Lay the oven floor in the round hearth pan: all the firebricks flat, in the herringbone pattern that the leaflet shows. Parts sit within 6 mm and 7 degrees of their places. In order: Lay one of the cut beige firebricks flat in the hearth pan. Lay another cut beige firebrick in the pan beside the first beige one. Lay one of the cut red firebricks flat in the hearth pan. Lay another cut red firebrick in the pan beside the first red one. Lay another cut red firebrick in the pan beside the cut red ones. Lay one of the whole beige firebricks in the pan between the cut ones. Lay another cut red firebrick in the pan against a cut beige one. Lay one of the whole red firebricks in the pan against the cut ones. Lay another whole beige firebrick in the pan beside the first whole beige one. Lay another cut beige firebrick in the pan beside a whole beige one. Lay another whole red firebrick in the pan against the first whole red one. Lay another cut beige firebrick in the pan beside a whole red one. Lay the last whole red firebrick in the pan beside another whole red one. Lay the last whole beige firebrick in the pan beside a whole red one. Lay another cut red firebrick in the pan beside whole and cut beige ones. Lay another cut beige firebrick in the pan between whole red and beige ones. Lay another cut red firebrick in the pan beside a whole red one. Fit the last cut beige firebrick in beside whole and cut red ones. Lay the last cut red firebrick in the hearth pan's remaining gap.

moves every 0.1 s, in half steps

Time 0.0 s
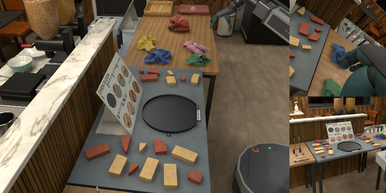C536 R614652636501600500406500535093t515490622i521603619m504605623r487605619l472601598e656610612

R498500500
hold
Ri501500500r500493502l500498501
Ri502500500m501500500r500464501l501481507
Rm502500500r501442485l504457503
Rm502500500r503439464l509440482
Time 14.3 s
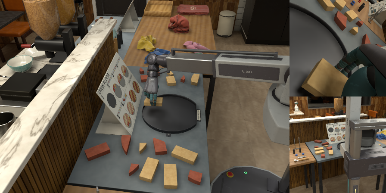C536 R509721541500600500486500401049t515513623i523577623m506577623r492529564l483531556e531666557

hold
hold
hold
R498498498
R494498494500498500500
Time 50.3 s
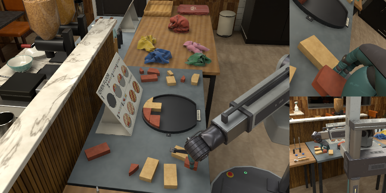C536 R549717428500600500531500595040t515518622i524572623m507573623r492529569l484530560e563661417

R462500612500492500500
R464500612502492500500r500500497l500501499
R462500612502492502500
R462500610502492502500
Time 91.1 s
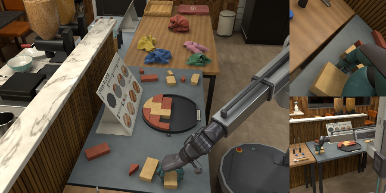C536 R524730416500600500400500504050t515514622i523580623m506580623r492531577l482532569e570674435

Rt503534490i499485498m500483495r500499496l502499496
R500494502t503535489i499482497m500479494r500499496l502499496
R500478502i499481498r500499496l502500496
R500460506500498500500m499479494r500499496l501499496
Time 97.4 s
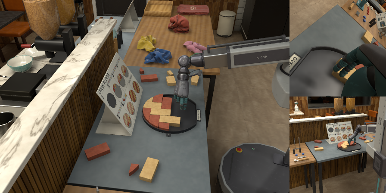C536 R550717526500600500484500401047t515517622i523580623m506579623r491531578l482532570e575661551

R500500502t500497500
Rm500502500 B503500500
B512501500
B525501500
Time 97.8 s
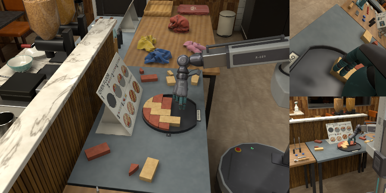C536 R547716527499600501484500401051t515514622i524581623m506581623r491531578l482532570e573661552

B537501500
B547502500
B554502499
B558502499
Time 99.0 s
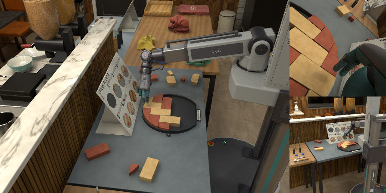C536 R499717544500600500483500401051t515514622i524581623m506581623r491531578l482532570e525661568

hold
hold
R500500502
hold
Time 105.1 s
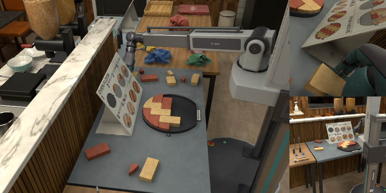C536 R474717610500600500472500404035t515520622i524570623m506570623r492529567l484531558e500662627

R545500490500556498500r500500497l500500499
R553498487500572498500
R559498487500578500500
R561498487500580500500
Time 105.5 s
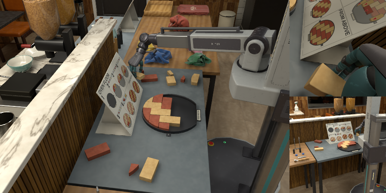C536 R485717608500600500430500429035t515520622i524570623m506570623r492528565l483531556e523662618

R563498485500580500500
R561498485500580500500
R559500487500580500500
R555500489500580500500
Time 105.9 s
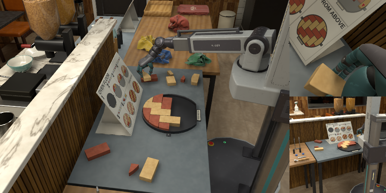C536 R498717605500600499402500481035t515520622i524570623m506570623r492528565l483531556e545661603

R540500492502580500500
R524500499502580500500
R508500506500580498500
R500500510500580498500
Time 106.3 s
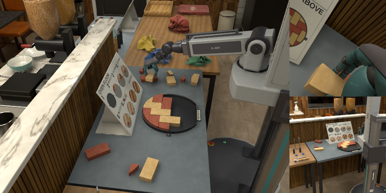C536 R504717604500600499405500532035t515520622i524570623m506570623r492528565l483531556e553660588

R500500510502580498500
R510500508502580498500
R522500503502582498500
R534500496502582498500
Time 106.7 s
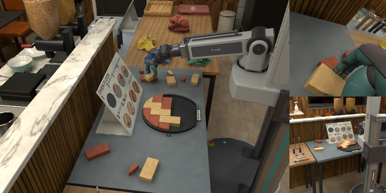C536 R507717606499600499446501584035t515520622i524570623m506570623r492528565l483531556e548660578

R545500482502580498500
R550500462502578496500
R542500424500568496500
R530500387500552496500
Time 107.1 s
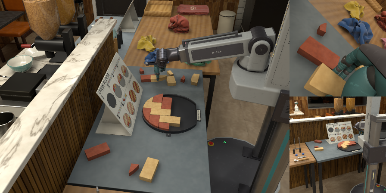C536 R516716596498600500499500600035t515520622i524570623m506570623r492528565l483531556e545660565

R519500365500532496500
R509500356498514496500
R511500352
R517500353
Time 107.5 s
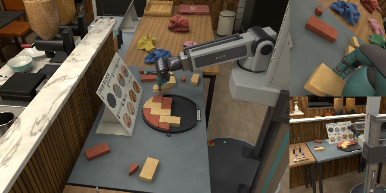C536 R520716567499600501514499599035t515520622i524570623m506570623r492528565l483531556e544660541

R529502353498500498500
R537502356t501524493m500487495r500501498
R547500362
R555498366
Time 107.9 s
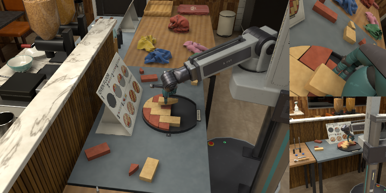C536 R528717536499600501514499599035t515520622i524570623m506570623r492529564l483531556e551660516

R556498373
R550500378
R534504382
R516506387
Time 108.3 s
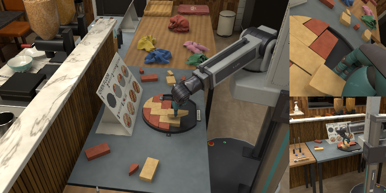C536 R538717509498600501514499599035t515520622i524570623m506570623r492529564l483531556e559661495

R505510406498500496500
R499512432
R498508464
hold
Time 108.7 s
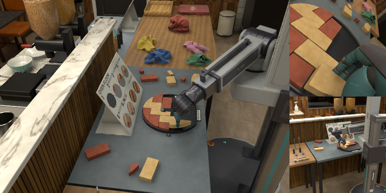C536 R539719494500600501514499599035t515520622i524570623m506570623r492529564l483531556e557663482

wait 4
R498498502
hold
hold
R498498504
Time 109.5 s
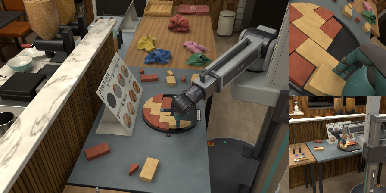C536 R539719494500600500514500599035t515520622i524570623m506570623r492529564l483531556e557663482

hold
hold
R500502508500498500500
R499504514500496500500
R500506510
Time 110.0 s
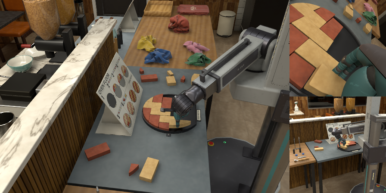C536 R539720495500600501513499599035t515520622i524570623m506570623r492529564l483531556e558663483

R500510504
R500514502
R500516502
R500512502
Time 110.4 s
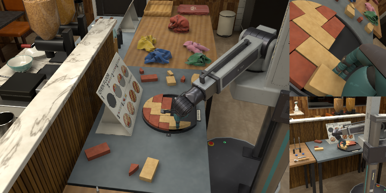C536 R539723496500600501512499599035t515520622i524570623m506570623r492529564l483531556e558666483

R498506504
hold
hold
R500498502
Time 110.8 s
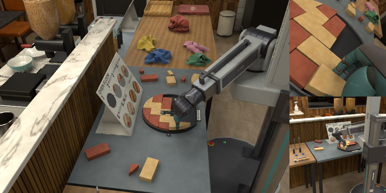C536 R539724496500600501512499599035t515520622i524570623m506570623r492529564l483531556e558667483

hold
R500500502t501518495i500491498m499490496
Rt500506499i500497500m500496499r500500499
Rt500499500i500501500m500501500r500500499
Rr499500500
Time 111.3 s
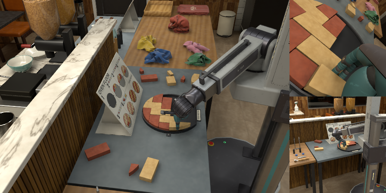C536 R539724496500600501512499599038t515518622i524570623m506570623r493529564l483531556e558667483

Ri499501500m500501500r499500500
Rt500500499i500501500m500502500r500500499
Rt500498500i500506500m500505500r500500503l500501504
Ri500506500m500506500r500499506l500500505
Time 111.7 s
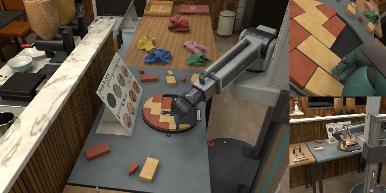C536 R539724496500600501512499599039t515518621i524572623m506572623r492529564l483531556e558667483

Rt500499501m500504500r499501510l500501510
R498498502t500497500i500505499m500505500l500500505
R498494502t500496500i500505500m500506500l500500506
R498482504t500497500r500501503l500500504
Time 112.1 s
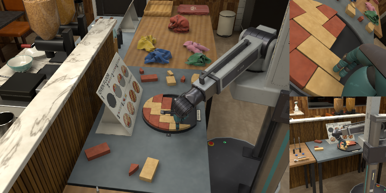C536 R539724496500600501512499599048t515515622i524579623m506578623r492530574l483531565e557666483

R497470512500498500500l499501506
R490466538t500496500i500504500m500504500r500501502
R481470567498496500500t500494500i500506500m500506500l500501502
R471484595500494500500l500501501
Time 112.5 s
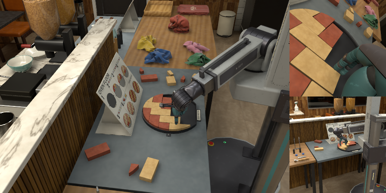C536 R538718501500600500511500599058t514511622i524584623m506584623r492531578l482531570e557661490

R467496609500494500500
R464500614500494502500
R464500616502492502500
R458500616502492502500
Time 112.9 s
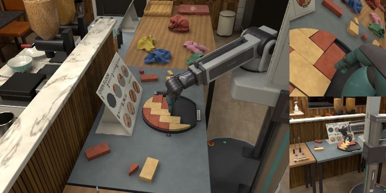C536 R531716524500600499506501600066t514507622i524588623m506588623r491531578l481532570e553660510

R454500618502494502500
R456500618502494500500
R462500618502494500500
R468500617502492502500
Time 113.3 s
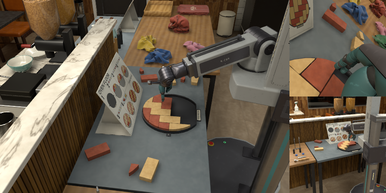C536 R521716551501600499501501600066t515507622i524588623m506588623r491531578l481532570e547660529

R474500617502492502500
R474500617502494502500
R472502617502494502500
R470502617502494502500
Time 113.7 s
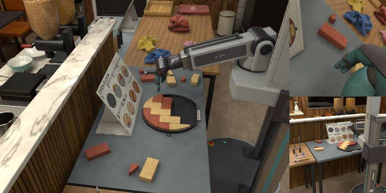C536 R515716576500600499496501600066t515507622i524588623m506588623r491531578l481532570e544660549

R468500617504494502500
R468500617504492500500
R466502616502492500500
R466506612502494502500
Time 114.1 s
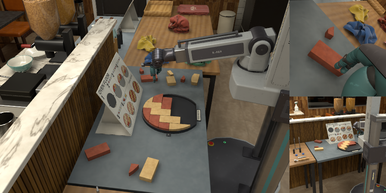C536 R510716597501600499491501600066t515507622i524588623m506588623r491531578l481532570e538660569

R469512605502494502500
R476516585
R481518561
R488512531502498502500
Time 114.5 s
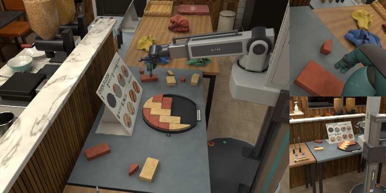C536 R503719618500600499487501599066t515507622i524588623m506588623r491531578l481532570e533663584

hold
R500500502
hold
R498504502
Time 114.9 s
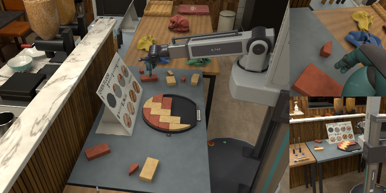C536 R503720619500600500487500599066t515507622i524588623m506588623r491531578l481532570e534664585

R496518500
R494534500500498500500
R494542500
R496540500t500502500i500501500m500498500
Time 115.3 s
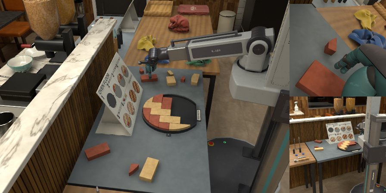C536 R502726619500600500486500599066t515507622i524588623m506588623r491531578l481532570e533669585

R500530500t500505500i500498500m500495500
R500516502t501508500i500494500m500491500
Rt500510500i500491500m500490500
R500502502t500509500i500490500m500495500
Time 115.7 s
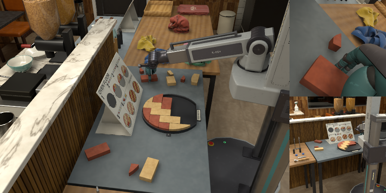C536 R502730619499600500486500599053t515514622i524582623m506581623r491531578l481532570e533672585

Rt500499500i500501500m500499500
Rt501508499i500498500m500494499r500499497l501500498
Rt501518496i499493500m500489497r500499496l502499496
Rt502521496i499490500m499487497r500499496
R498496502t502521495i499488499m499484497r500499496l502500496
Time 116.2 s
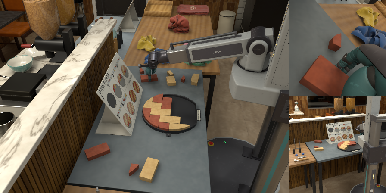C536 R502730619499600500486500599050t515515622i524581623m507580623r492530575l482531567e533672585

R500482502t502522495r500499496l502500496
R500466500500502500500r500499496l501499496
R506442500500508500500t501524494m500487497r500499496l501499496
R512428503500518500500r500499496l500499496
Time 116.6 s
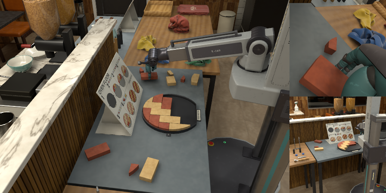C536 R502723619500600500488500599049t516514622i523579623m506579623r492529571l483530562e533666584

R530448503500542498500t500524494r500499496
R546478502498564498500r500499496l500500498
R552496503500574500500
R554500505500576498500r500500497l501501499
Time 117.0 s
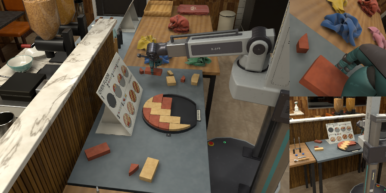C536 R510716619499600500522500598049t515515622i523579623m506579623r492528567l483530558e530661584

R554500505498574498500
R554500505498574498500
R554500505500576498500m500486496r500500497
R554500505500576498500
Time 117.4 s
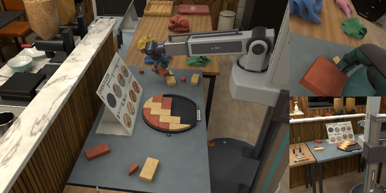C536 R523716620499600501575500566049t515515622i523579623m506579623r492528566l484531557e528661590

R554502505498576498500
R554504505498576498500
R552508505498574498500
R550514504498568498500
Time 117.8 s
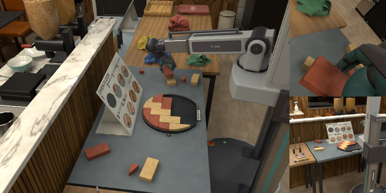C536 R534717620499600501598501517049t515515622i524579623m507579623r492528565l484531557e530662601

R540516504498556498500
R528512503498542498500
R516506501498522498500
hold
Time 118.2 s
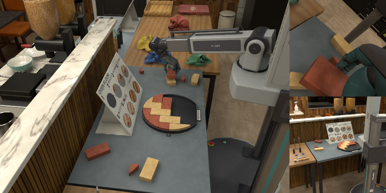C536 R541720620500600500599500486049t515515622i524579623m507579623r492528565l484531557e534664609

hold
R498500502500500500500
hold
B499504500
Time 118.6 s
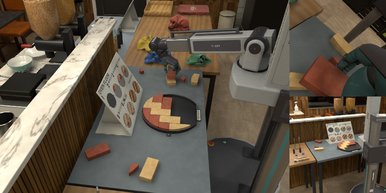C536 R541720620500600500599500486049t515515622i524579623m507579623r492528565l484531557e534664609

B496510500
B493517500
B490523500
R500496498 B487530500
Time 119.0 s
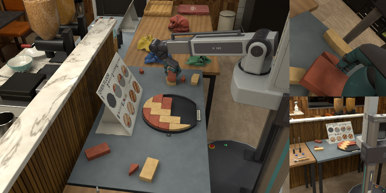C536 R541720612500600500599500486049t515515622i524579623m507579623r492528565l484531557e534664602

B484536500
B482541500
B481545500
B479549500
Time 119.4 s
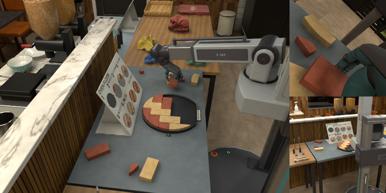C536 R542720592500600500599500486049t515515622i524579623m507579623r492528565l484531557e535664583

B478552500
B477554500
B477554500
B477554500
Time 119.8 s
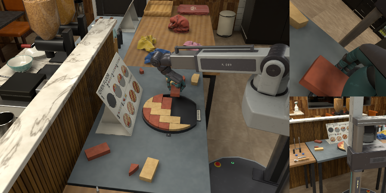C536 R543720570500600500599500486049t515515622i524579623m507579623r492528565l484531557e536664559

Rt502524494m499486496r499501498 B478552500
B478550500
B480547500
B482543500
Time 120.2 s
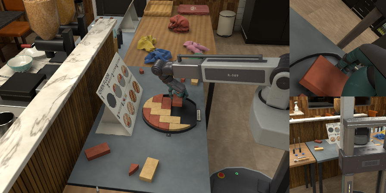C536 R544720544500600500599500486049t515515622i524579623m506579623r492529565l483531557e537664535

B484538500
B486533500
B488527500
B491520500
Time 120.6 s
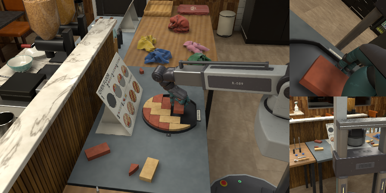C536 R544720529500600500599500486049t515515622i524579623m506579623r492529565l483531557e537664520

B495512500
B498506500
hold
hold
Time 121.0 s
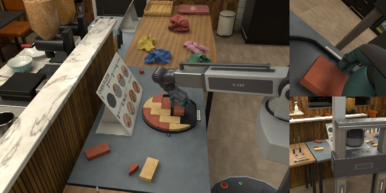C536 R544720527500600500599500486049t515515622i524579623m506579623r492529565l483531557e537664516

hold
R504500506
R508504510500498500500
R506508508
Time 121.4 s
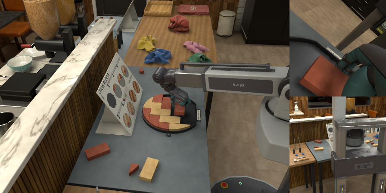C536 R545721528500600500599500487049t515515622i524579623m506579623r492529565l483531557e538665517

R502510504
R500512502
R500516502
R500518502
